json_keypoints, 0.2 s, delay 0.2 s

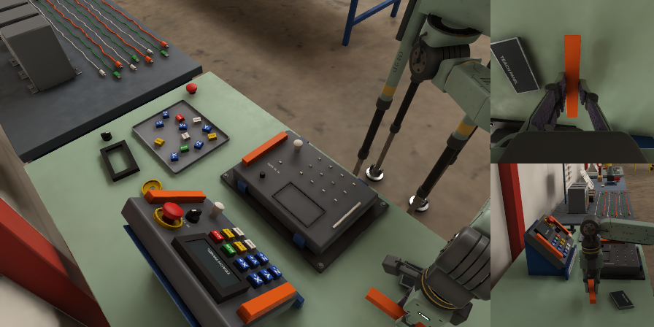R 816 304 58, 1 0 -100, 99 12 1, 21. Base. Camera 1135 238 716, -41 -49 -77, -74 67 -3
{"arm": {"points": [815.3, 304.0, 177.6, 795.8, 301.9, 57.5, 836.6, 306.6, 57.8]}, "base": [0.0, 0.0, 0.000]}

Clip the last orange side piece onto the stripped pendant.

{"arm": {"points": [773.1, 213.6, 214.4, 766.3, 206.9, 94.3, 781.1, 220.3, 94.4]}}
